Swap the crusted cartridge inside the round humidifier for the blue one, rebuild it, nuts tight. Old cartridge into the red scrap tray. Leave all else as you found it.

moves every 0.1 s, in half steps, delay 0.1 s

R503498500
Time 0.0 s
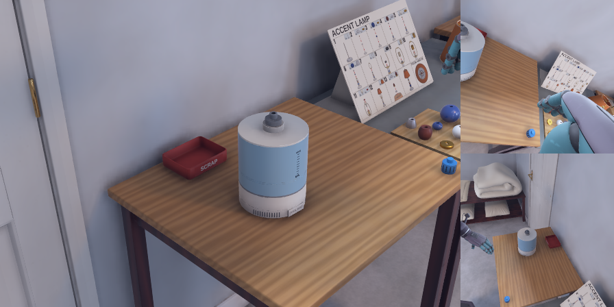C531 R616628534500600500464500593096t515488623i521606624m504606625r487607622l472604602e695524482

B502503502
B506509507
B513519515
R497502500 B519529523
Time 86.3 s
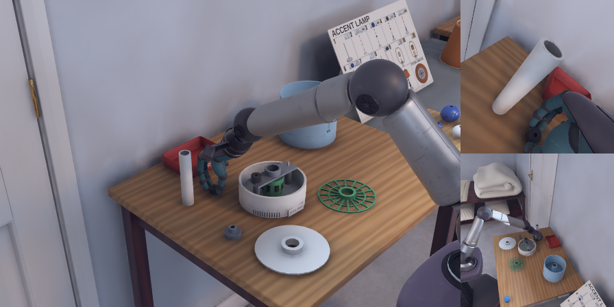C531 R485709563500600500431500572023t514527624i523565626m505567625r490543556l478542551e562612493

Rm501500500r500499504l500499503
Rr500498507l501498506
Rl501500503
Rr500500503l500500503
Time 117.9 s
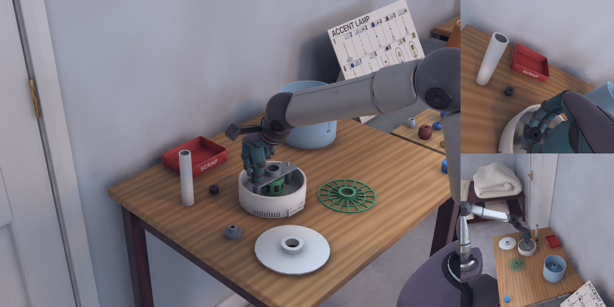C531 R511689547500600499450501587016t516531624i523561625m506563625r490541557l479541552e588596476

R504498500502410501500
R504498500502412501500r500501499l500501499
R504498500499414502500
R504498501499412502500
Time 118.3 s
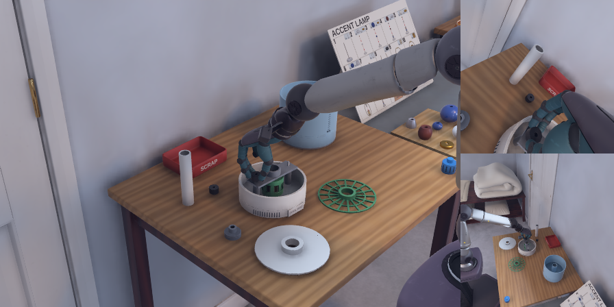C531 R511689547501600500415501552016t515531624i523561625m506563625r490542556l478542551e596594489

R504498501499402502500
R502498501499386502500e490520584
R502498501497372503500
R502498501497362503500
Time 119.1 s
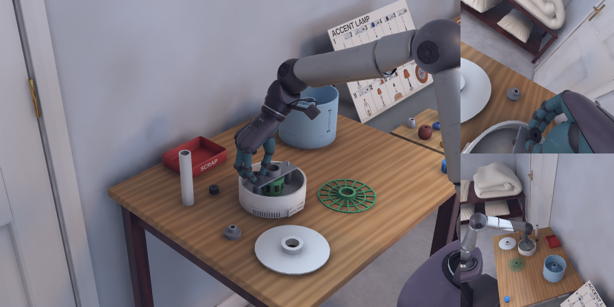C531 R511689547500600501427501432016t515531624i523561624m506562625r490542556l478542551e589605516

hold
R502498501
hold
hold
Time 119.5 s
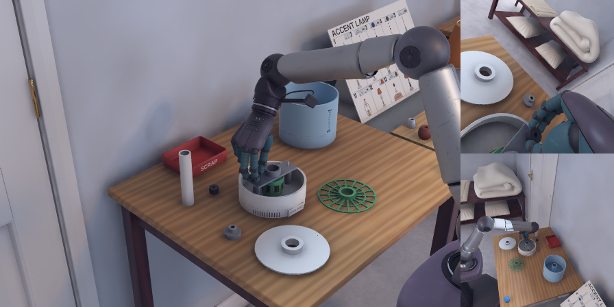C531 R511689547500600501446500416016t514531624i523561624m506562625r490542556l478542551e587607520

hold
R500492500
R501488498
R501484498
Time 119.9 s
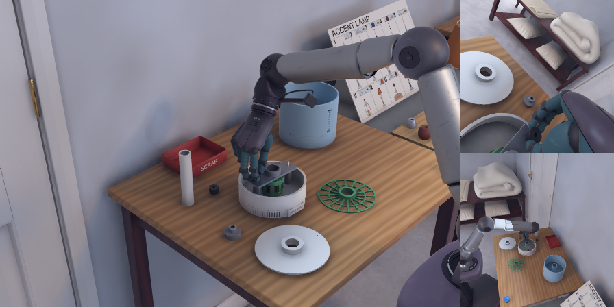C531 R511689547500600500446500416016t514531624i523561624m506562625r490542556l478542551e587607520

R503484499
R503488499
R503492499
hold
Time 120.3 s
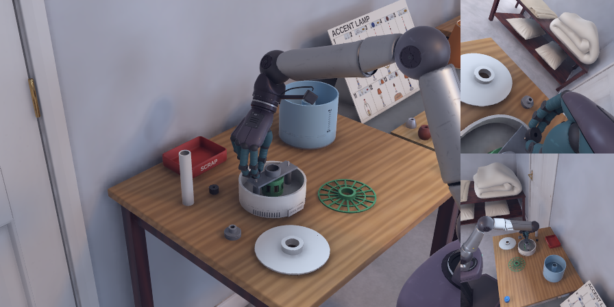C531 R511687547500600500446500416016t514531624i523561624m506563625r490542556l478542551e587607519

hold
Rt502520493i499493498r500501500
hold
R500494500500504500500
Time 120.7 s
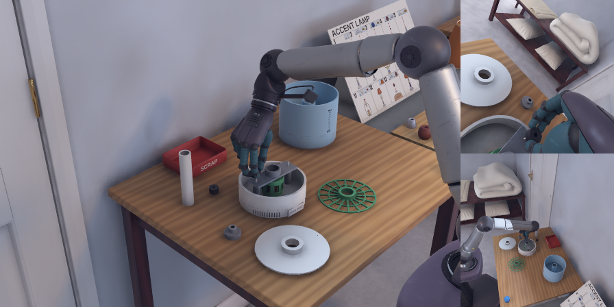C531 R511687547500600500446500416016t514531624i523561625m506563625r490543556l478542551e587607519

R498486499500514500500
R487480495500534500500
R468482488500560500500
R447494482500584500500
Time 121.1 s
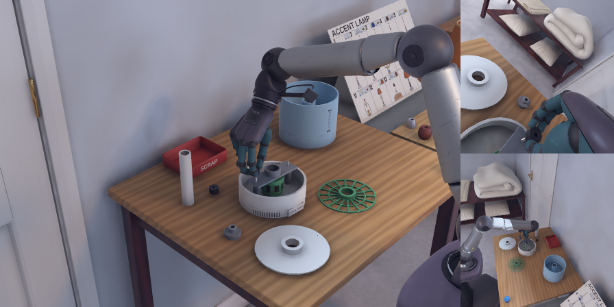C531 R509685547500600500434500425016t514531624i523561625m506563625r490543556l478542551e589605517

R434510477500602500500
R430528476499610502500
R431542478501614503500
R437552480501616503500e472484423
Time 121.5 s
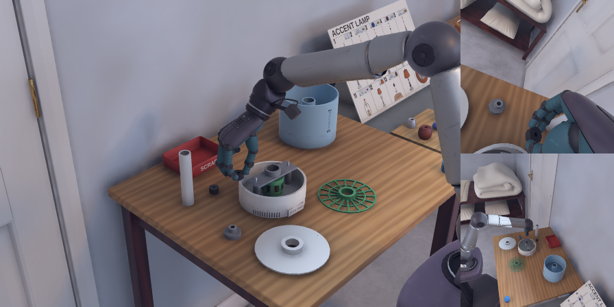C531 R499688543501600499404501472016t514531624i523561625m506563625r490543556l478542551e589601507

R443558481502614501500
R451562483502610501500
R461562485502604501500
R468562490503596503500
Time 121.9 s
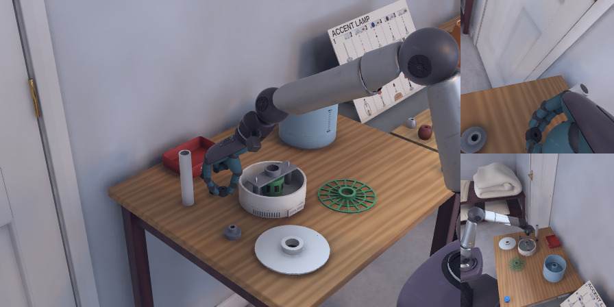C531 R490698541502600498405502531016t514531624i523561625m506563625r490543556l478542551e580600494

R478556491503586503500
R485548494504572501500
R493536497504552501500
R496524499504532501500
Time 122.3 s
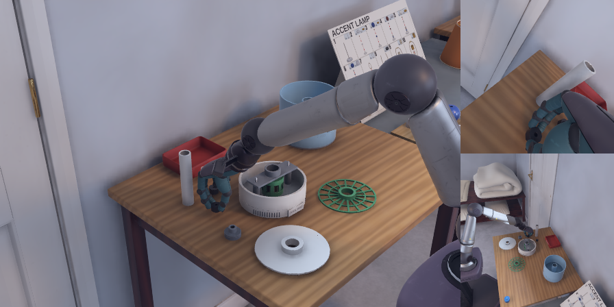C531 R487707540500600499426501568016t514531624i523561625m506563625r490543556l478542551e567606477

R500516500
Rt502514496i499494498m500492497
Rt500504499i500498499m500498499
Rt500499500i500501500m500501500
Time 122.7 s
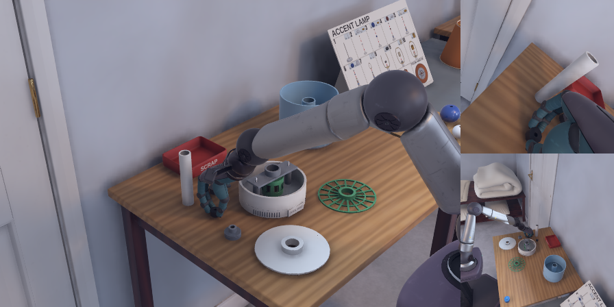C531 R487709540499600500431500572017t514531624i523561625m506563625r490543556l478542551e564608473

Rt500497500i500504500m500503500
Rm500503500
hold
Rt500499500r500499502l500499501
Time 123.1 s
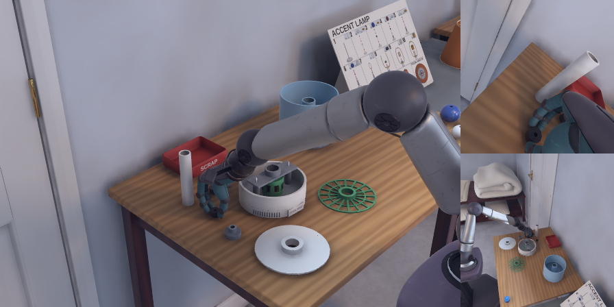C531 R487709540500600500431500572023t514528624i523565625m506567625r490543556l478542551e564609473

Ri500501500r500497503l500499503
Rt501499500i500502500r500498506l501497504
Rr500500504l500499504
Rr500500503
Rr500500502l500500502
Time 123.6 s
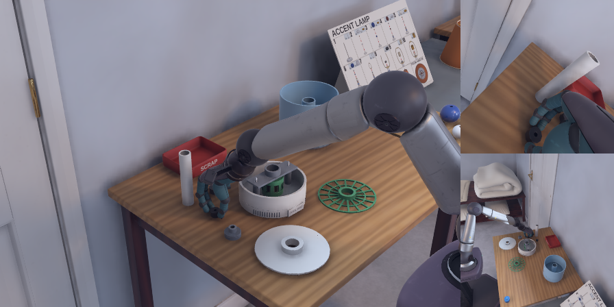C531 R487709540500600500431500572025t515527624i523567625m506567625r490541562l478540555e564609473

Rt500497500i500502500m500502500r500500502
R502492501t500496500i500503500m500503500r500500502l501500502
R502480501t500498500r500500502
R511454504t500491500i500509500m500510500l500500502
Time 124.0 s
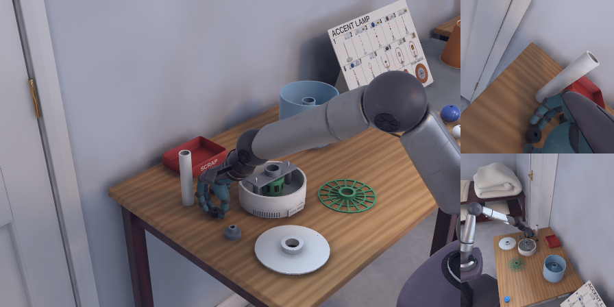C531 R487708540500600500431500572031t515524624i524570625m506570625r490541564l479540558e564608473

R524426509r500500502
R546408520
R570402531m500502500l501499501
R591410543e584454509
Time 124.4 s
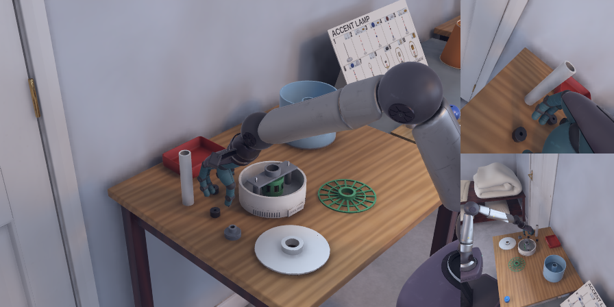C531 R492696542499600500431500572047t515516624i524578625m506578625r490541566l478539559e573603473

R604420548e589456513
R609434550
R611448551
R604468548
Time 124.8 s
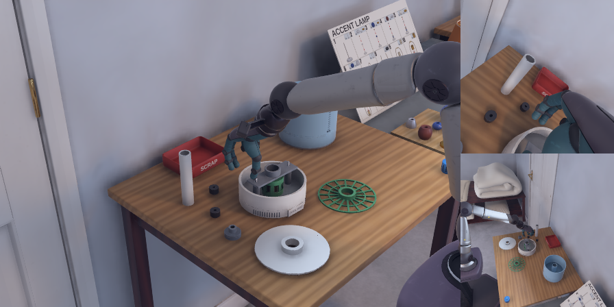C531 R508685550499600500431499572047t515516624i524578625m506578625r490541566l479539560e587596476

R589488540
R566504529
R542512518
R522514509
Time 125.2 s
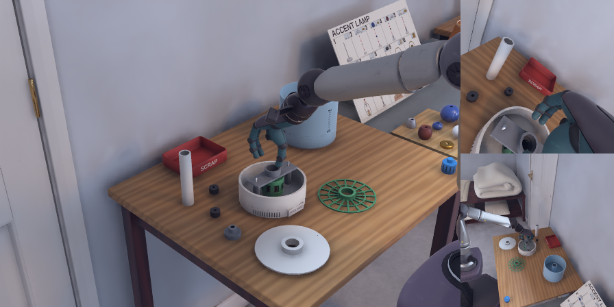C531 R520684555499600500431500572047t515516624i524578625m506578625r490541566l479539560e595594478

hold
hold
hold
hold
R502508501
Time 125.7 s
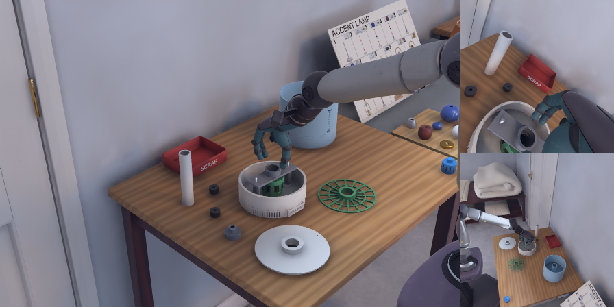C531 R521685556500600500431500572047t515516624i524578625m506578625r490541566l479539560e594594479

R503516499t500501501
R504526500t500507500i500497500m500497499r500500499l500500499
R504528500t500505500i500496500m500495500r500499500l500501500
R502526501t500505500l500501500
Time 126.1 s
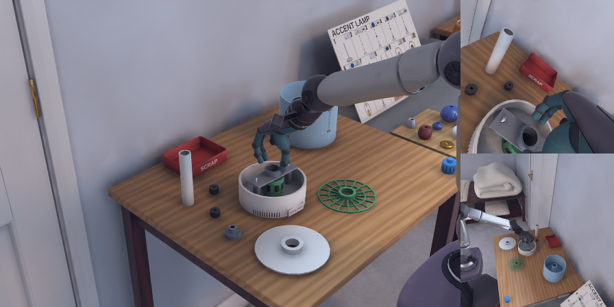C531 R521688556500600500431500572042t515519624i524576625m506577625r490541566l479539559e594594479

R502520501t500504500i500496500m500496500l500500501
Ri500496500m500495500
Rt500504500m500495500
Rt500499500i500500501m500498500
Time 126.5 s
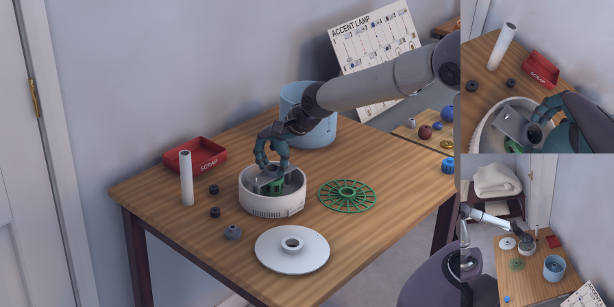C531 R521691556500600500431500572033t515523625i524572625m506571625r490540566l479539560e592594480

Rt501507499i500498500m500498499r500501499l500500499
Rt501516496i499494499m500494498r500500497l500500497
Rt502522494i499491498m500491497l501500497
Ri499491498r500500497
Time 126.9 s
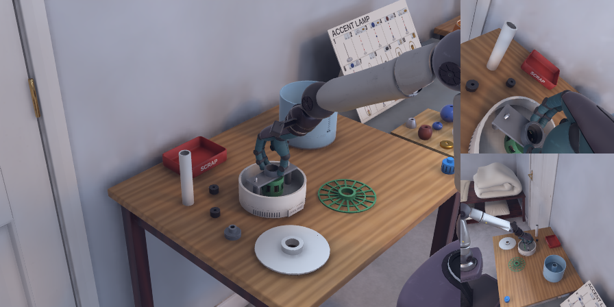C531 R521691556500600500431500572031t515525624i524571625m506571625r490540564l479539558e592594480

Rt502521494i499489497m499489496r500500497l501501497
R502492501
R502480501r500500497l500500498
R502462501i499490498m500490497r500500497l500500498
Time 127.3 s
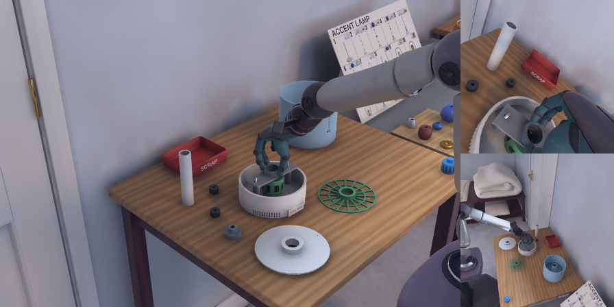C531 R521690556500600500431500572030t515525624i524570625m506570625r491540561l479540555e592594480

R502446501
R501442515r499501497l500501498
R498450538
R496472571
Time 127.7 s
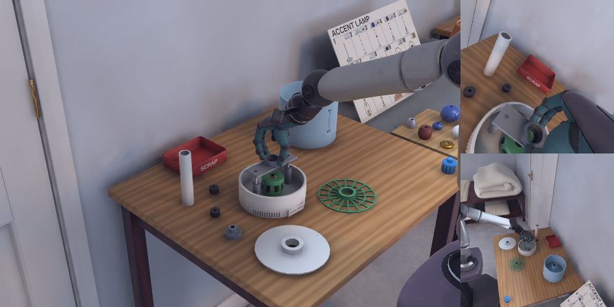C531 R521682558500600500431500572030t515525624i524571625m506570625r490540557l479541552e595594479

R494496600r500501499l500501499
R492518621
R493534630
R493548630r500502499
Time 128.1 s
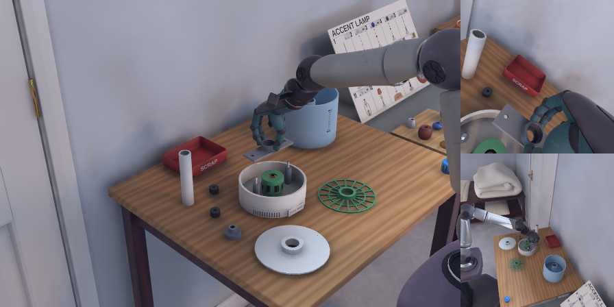C531 R519683575500600500431500572030t515525624i524571625m506570625r490541557l478542551e585597489

R493562626
R495574616e440556597
R494584600e448558592
R497588576
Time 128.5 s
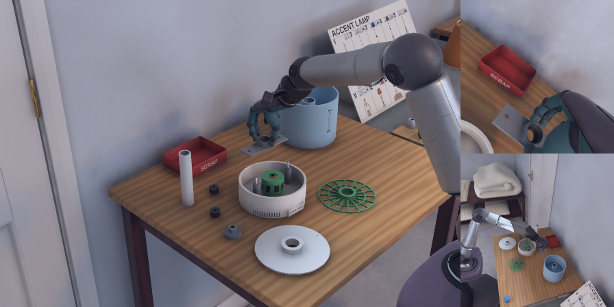C531 R518694593500600499431501572030t515525624i524571625m506570625r490543556l478542551e575606504

R499584549502502501500
R501570526
R501552509
R501532503
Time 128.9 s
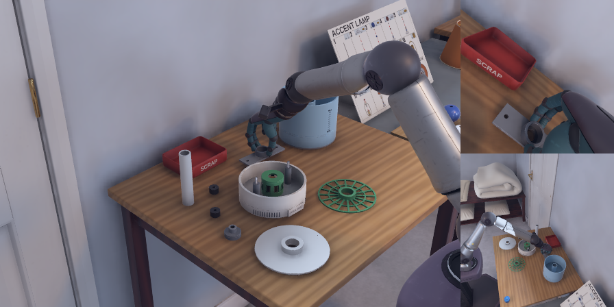C531 R517706600500600500431500573030t515525624i524571625m506570625r490543556l478542551e572611512

R502518501
Rt501511498i499495499m500495499
R503504499t499500500i500499500m500499500
Rt500498500i500502500m500502500
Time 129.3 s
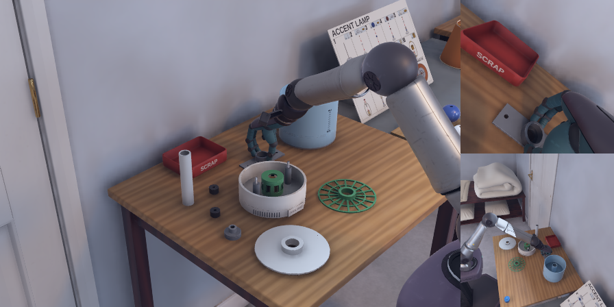C531 R517709600500600500431500573031t515525624i524571625m506570625r490543556l478542551e572612513

Rt500497500i500504500m500504500
hold
hold
Rt500498500i500499500r500500503l500499501
Ri500499500r500499504l501497503
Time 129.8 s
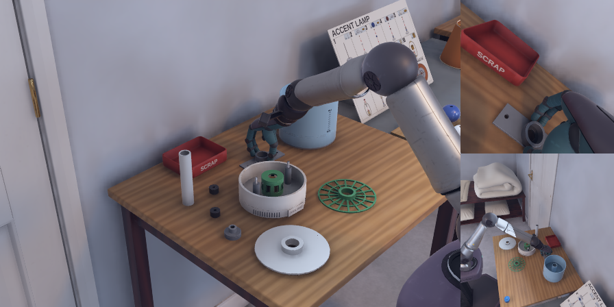C531 R517709600500600500431500573038t514521624i524575625m506574625r490543556l478542551e572612513

Rr500497505l501498505
Rt501499500i500501500r500498505l500499503
Rr500500504l500500502
Rr500501503l500500502
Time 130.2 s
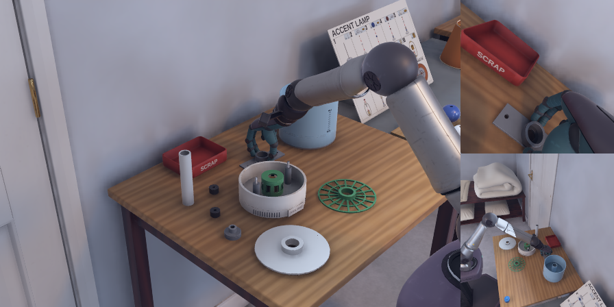C531 R517709600500600500431500573039t515520624i524574625m506574625r490540562l478539556e572612513

Rr500500502
Rr500500502l500500502
R502496501t500496500i500503500m500503500r500499501l500500502
R502484501r500499501
R501466496t500494500i500505500m500506500
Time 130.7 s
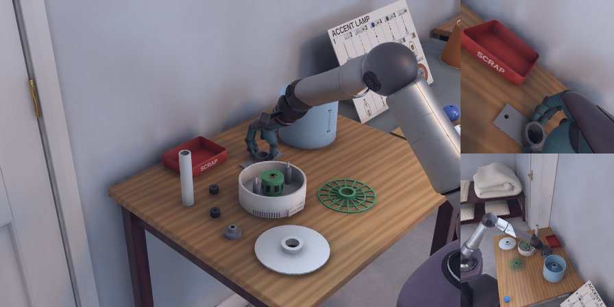C531 R517709600500600500431500573043t515518624i524576625m506576625r490540565l478539559e572612513

R503438482t500492500i500508500m500508500
R505414459
R508406428
R510410399
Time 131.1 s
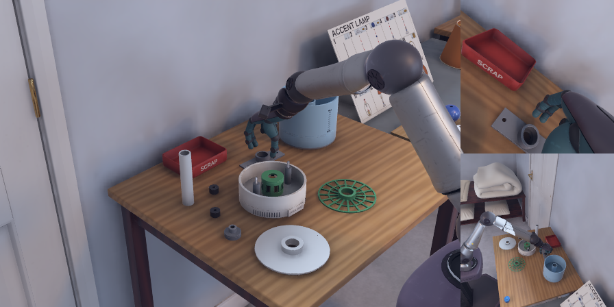C531 R518699597500600500431500573059t515510624i524584625m506584625r490540566l478539559e574607506

R513428376
R513444364
R513462359
R513478364
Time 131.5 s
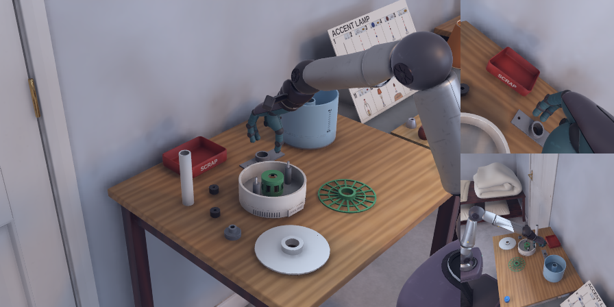C531 R519688578499600501431499573060t515509624i524585625m506584625r490540566l478539559e584598489

R511496380
R510510401
R508518433
R507520460
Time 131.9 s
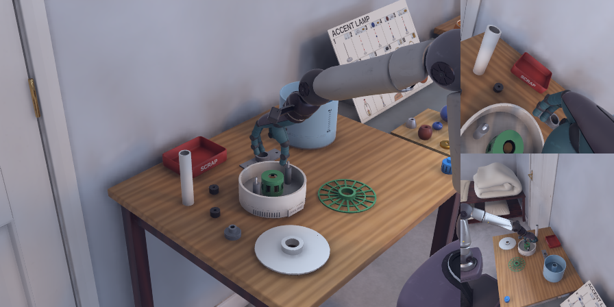C531 R520687561500600501432499573060t515509624i524585625m506584625r490540566l478539559e590595481

R505516481
hold
hold
hold
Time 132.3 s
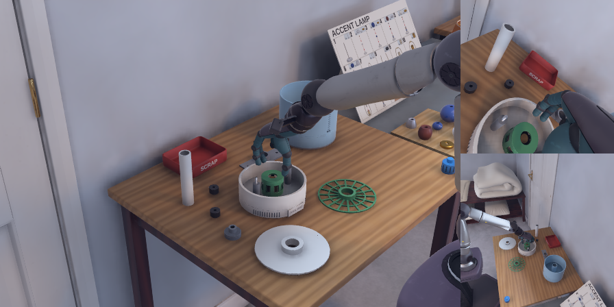C531 R521690556500600500431500573060t515509624i524585625m506584625r490540566l478539559e592594479

hold
R502508501
R503518499t500503500i500499500
R503530499t500502500i500498500m500498500
R503536499t500506500i500495500m500495500
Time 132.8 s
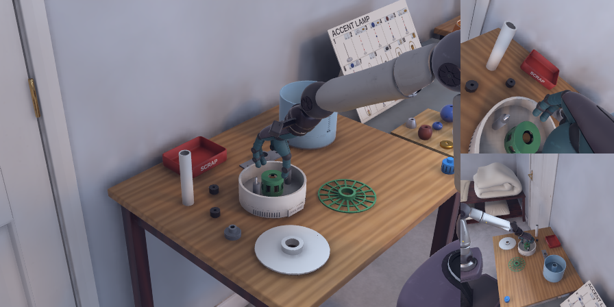C531 R521691556500600500431500573059t515510624i524584625m506584625r490540566l478539559e591594479

R502532501t500505500i500495500
R502526501i500495500m500495500
Rt500504500i500495500m500495500
Rt500499500i500499500m501500500
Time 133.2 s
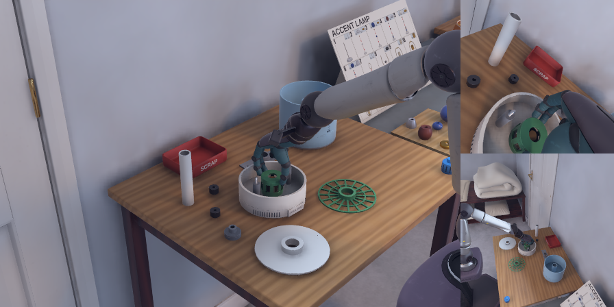C531 R521697556500600500431500573049t515515624i524579625m506579625r490540566l478539559e589595481

Rt500506500i500498500m500498500r500500499
Rt501513499i499495500m500495499r500500497l501500498
Rt501518497i499492499m499492498
Rr500500497l501501497
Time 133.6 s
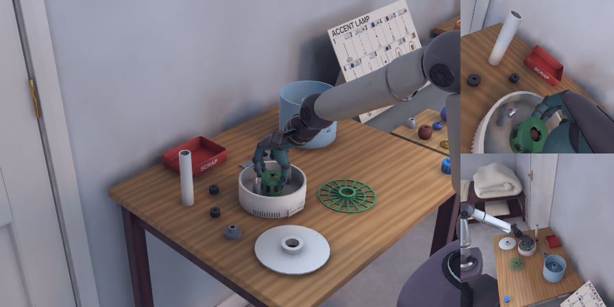C531 R521697556500600500431500573047t515516625i524578626m506578625r490540564l479539558e589595481

Rt502518497i499490499m500490498r500500497
Rl501500498
R502492501r500500497l500500498
R503476499m500491498l500500498
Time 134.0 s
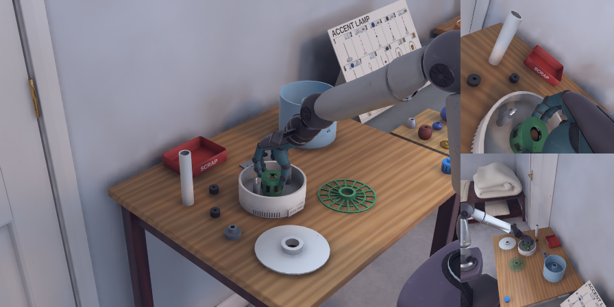C531 R521697556500600500431500573046t515517624i524578626m506578625r491540561l479540555e589595481

R502446501r500500497l500500498e520494480
R504410501e538488474
R514390514r499501498l500501498e549486478
R532388534e550486493
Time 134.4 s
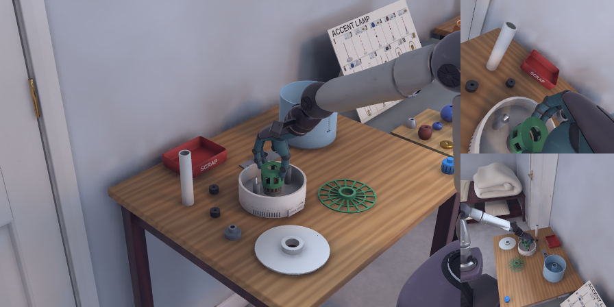C531 R521689556500600500431500573046t516517624i524578626m506578625r491540558l479540553e591595479

R556414562e537492510
R578450587t500518496r500502499l500501499
R589496602
R592536606
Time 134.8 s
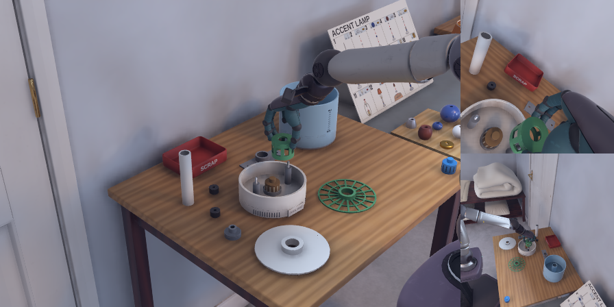C531 R531676567500600500431500573046t515517624i524578626m506578625r490542556l478542551e598593481

R583572596
R570600580500500500500
R553610559
R537608538
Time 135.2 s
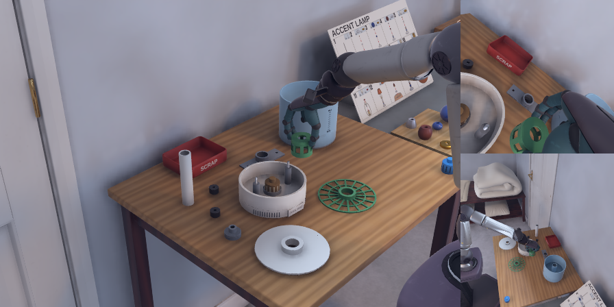C531 R542689581500600499431500573046t515517624i524578626m506578625r490542556l478542551e592596491

R522590521
R514566509
R506542502
R503522499
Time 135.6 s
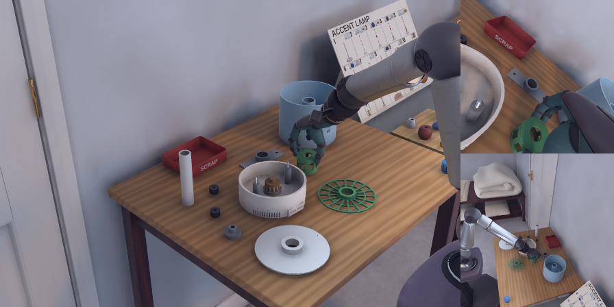C531 R545702584500600500431500573046t515517624i524578626m506578625r490542556l478542551e589598499

R501510498t501509499i500495499m500496499
Rt499500500i500499500m500499500
Rt500498500i500502500m500502500
Rt500497500i500504500m500504500
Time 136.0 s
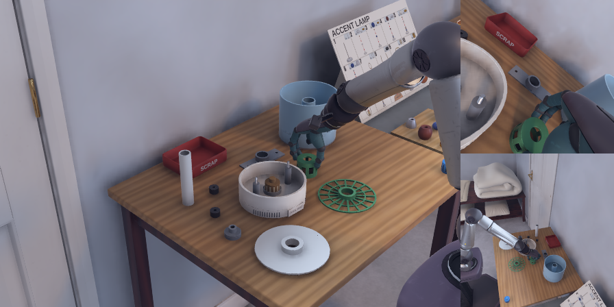C531 R545703584500600500431500573049t514514624i524578626m506578625r490542556l478542551e589598500

R503500499
hold
Rm500499500r500500503l500499501
Rm500499500r500499504l501498505
Rr500498507l500499504
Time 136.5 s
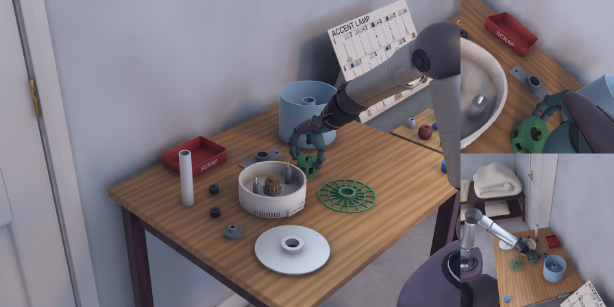C531 R545703584500600500431500573054t515513624i524582625m506582625r490542557l478541551e589598500

Rl500499503
Rr500499505l500500502
Rr500500502
R502496501t500497500i500503500m500503500r500500502l500500502
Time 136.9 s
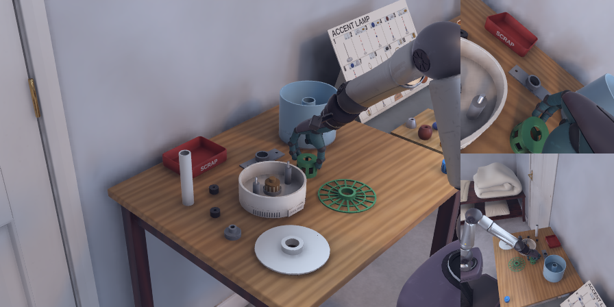C531 R545703584500600500431500573054t515513624i524582625m506581625r490540565l478540556e589598500

R502484501e495498490
R499470497t500504500i500495500m500496500l501499503
R486452482t501507500i499496500m500496500l501499502
R470442461t500505500i500496500m500496500
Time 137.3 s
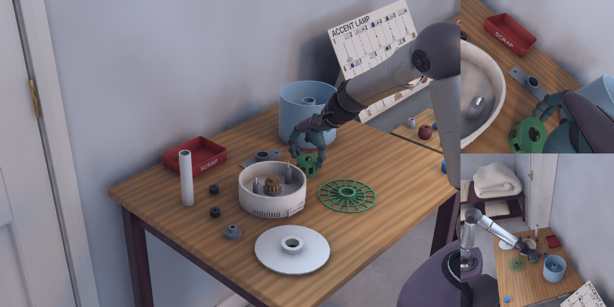C531 R545701584500600500431500573056t515511624i524583626m506582625r490540566l478539558e589598499

R446442433t500504500i500498500m500498500
R428448413t501510499i500494499m500495499r500501498l500501498
R417460398t500503500i500498500m500498500r500501500l500501500
R415470397t500497500m500501500r500500501l500500501
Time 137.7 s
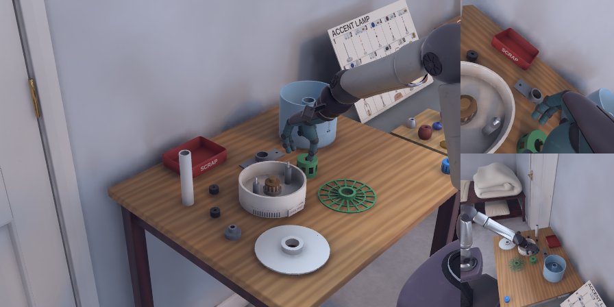C531 R536692574500600500431500573039t515521624i524576625m506576625r490540565l479539559e591595486

R422480406
R434490419m500501500
R454498442e488504465
R470502461
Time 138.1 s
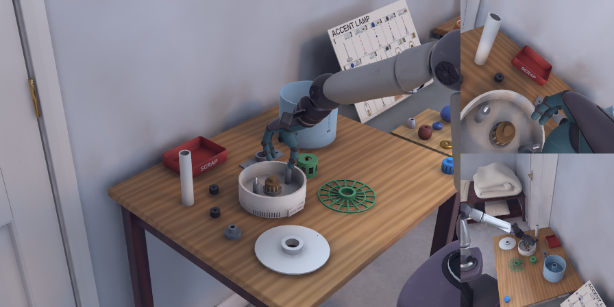C531 R524689559500600500431500573046t515517624i524577626m506578625r490540567l479539560e591595479

R484504479
hold
hold
hold
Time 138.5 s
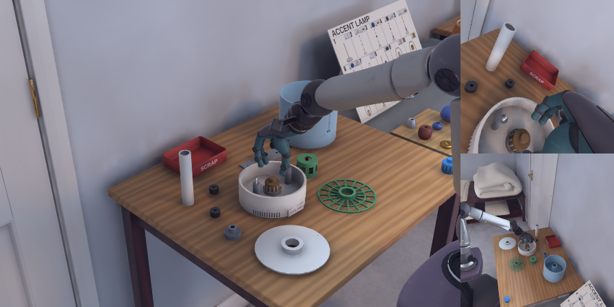C531 R521690556500600500431500573046t515516624i524577626m506577625r490540567l479539560e589595477

hold
R504508500
R504520500
R504534500
R502542501t500501500i500499500
